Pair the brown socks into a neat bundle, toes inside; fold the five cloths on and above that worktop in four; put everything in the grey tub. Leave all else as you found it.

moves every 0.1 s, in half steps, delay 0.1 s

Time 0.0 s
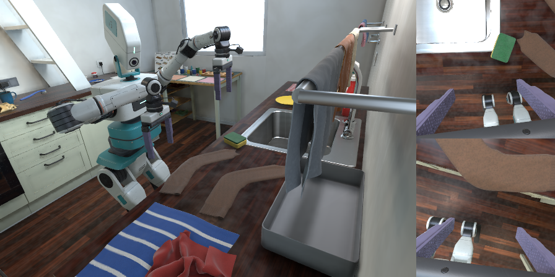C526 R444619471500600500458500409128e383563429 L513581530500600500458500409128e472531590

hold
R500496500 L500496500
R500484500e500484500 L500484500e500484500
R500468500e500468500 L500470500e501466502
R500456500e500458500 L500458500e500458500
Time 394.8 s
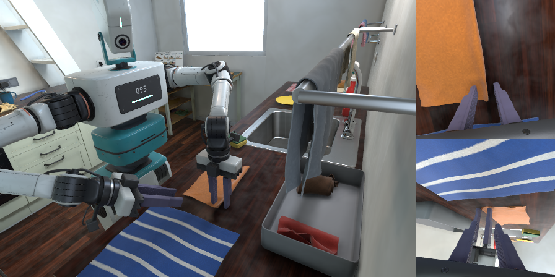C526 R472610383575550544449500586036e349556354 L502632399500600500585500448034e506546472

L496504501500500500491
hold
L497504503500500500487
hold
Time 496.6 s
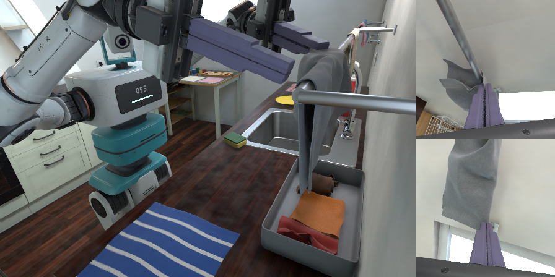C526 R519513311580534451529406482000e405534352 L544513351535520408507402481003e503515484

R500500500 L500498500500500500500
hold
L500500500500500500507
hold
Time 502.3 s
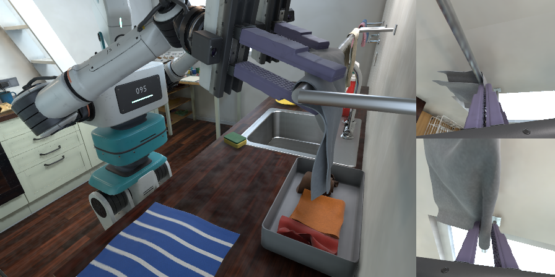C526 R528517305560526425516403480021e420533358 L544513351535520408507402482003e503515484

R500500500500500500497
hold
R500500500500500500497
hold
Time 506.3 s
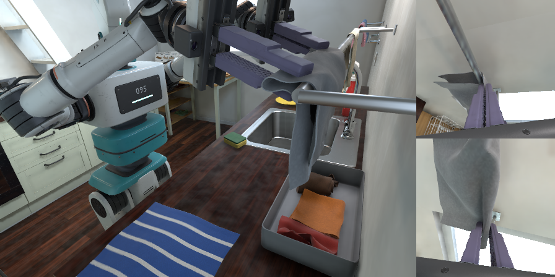C526 R522515309560526425517403480015e415532356 L544513351535520408507402482003e503515484

R497498503500502500497
R495500504
R495500504500500500497
R494498502
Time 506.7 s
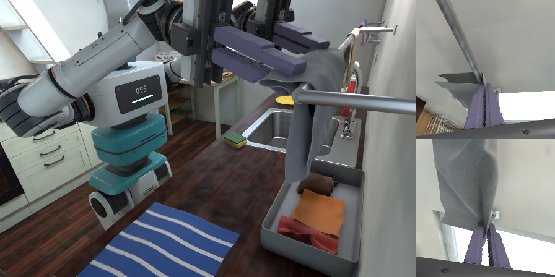C526 R521515310560526424516403480010e414532356 L544513351535520408507402482003e503515484

R495498504500500500497
R495498504
R495498504
R495498504500500500507
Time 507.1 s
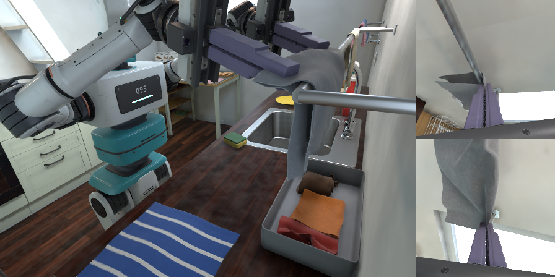C526 R520514311560526424516403480002e413532355 L544513351535520408507402482003e503515484

hold
hold
hold
hold
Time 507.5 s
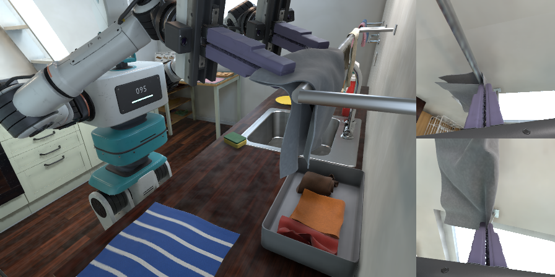C526 R519514311560526424516403480003e413532355 L544513351535520408507402482003e503515484

hold
hold
hold
hold
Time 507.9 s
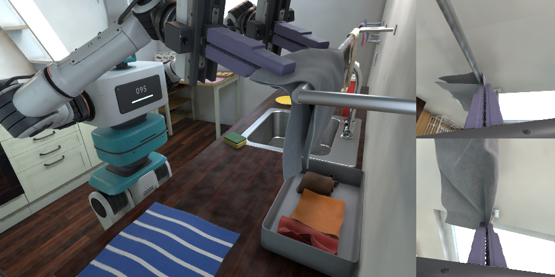C526 R519514311560526424516403480003e413532355 L544513351535520408507402482003e503515484

hold
hold
hold
R493500504501500502490 L491500505501500502490
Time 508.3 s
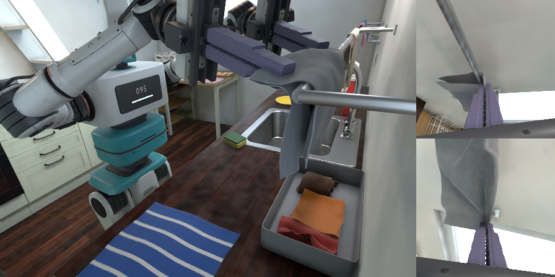C526 R519514311560526424516403480003e413532355 L544513351535520408507402482003e503515484

R484498509 L482500509
R475496515503500503500 L475500515502500501500
R472498518 L470500521503500503500
R468500521503500503500 L463502525504500505500
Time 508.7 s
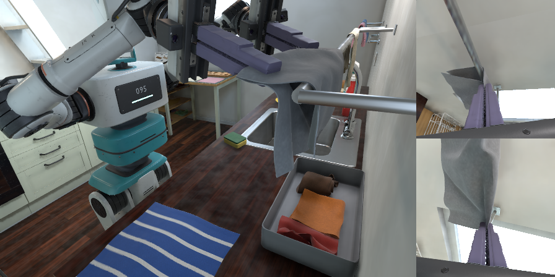C526 R515513314560528425517404479002e411532354 L540513353535521409508402481002e502512487

R465502524504500505500 L461502525504500505500
R464502527505500509500 L460504528504500507500
R464504527505500511500 L460506530507500511500
R463510531508500512500 L461510532510500512500
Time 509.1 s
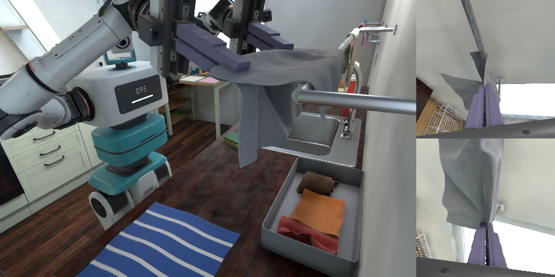C526 R507514319558532426522405476002e406531353 L531514359534525409513403478002e500504493

R461514532510500514500e486482502 L459514532510502514500
R463514531511500516500 L463516531509500516500
R467518532511500516500 L467518532511500516500
R474522532511500518500 L473520530511500516500
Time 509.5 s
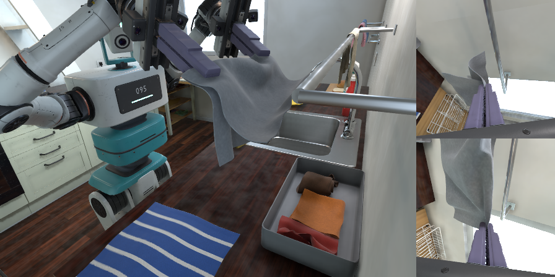C526 R499517326555543428532410470002e403529353 L523517366530535411524407472002e500501500

R477524531512500520500 L477524529511500518500
R481528530512500520500 L479528531512500520500
R481532530512500520500 L482532532514502519500e511502516
R484536531512500520500 L484538531514502519500
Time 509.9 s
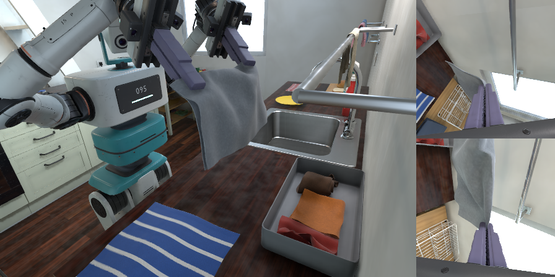C526 R494523333548556432544418463002e404527354 L518522373525546415536414464002e501500504

R488540532514500519500e507486509 L486540531512500520500
R491542529513502517500e503482510 L491542529511500518500
R492538525511502516500e503482510 L495540526511500516500
R495534520508500514500e504486507 L497534519508500514500
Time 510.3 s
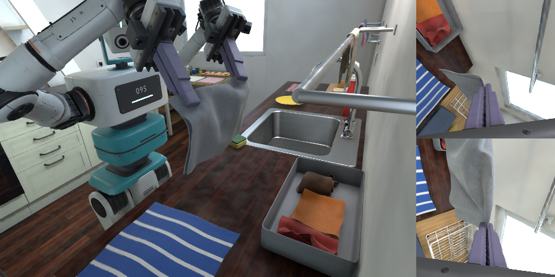C526 R491531340539568437554428456002e405524356 L515531379517556419547423457002e504502508

R498528517507498511500e504490505 L498526517507500511500
R499524519506500507500e500488506 L499524519506500507500
R499524525504500505500e498484509 L498524523504500505500
R499530534504500507500e497480511 L499530534504500507500
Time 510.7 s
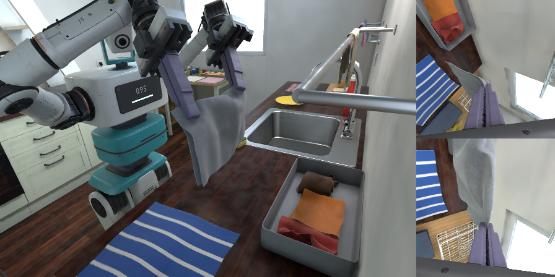C526 R491537344534573441559434453002e406521357 L515537383513561422552428454002e507504511

R497538542507500511500e503482512 L497538542507500511500
R497546549508500512500e508482512 L497546549508500512500
R494550554508500512500e510484512 L495552551508500512500
R492550554508500512500e510482514 L492552554510500512500
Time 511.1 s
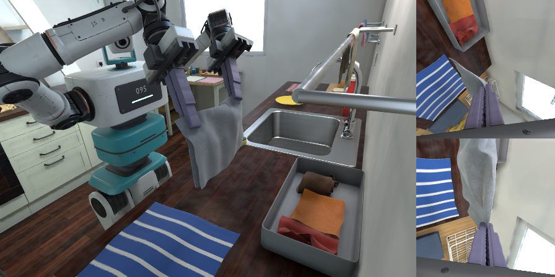C526 R490547353528578444564441451002e406517360 L514546393509564424557434451002e510506518

R493552556510500512500e514486515 L493550556510500512500
R493552556510500512500e520496511 L493550556508500512500
R493550556510500512500e520494513 L493552556508500512500
R490550555508500514500e519486517 L490550555510500512500
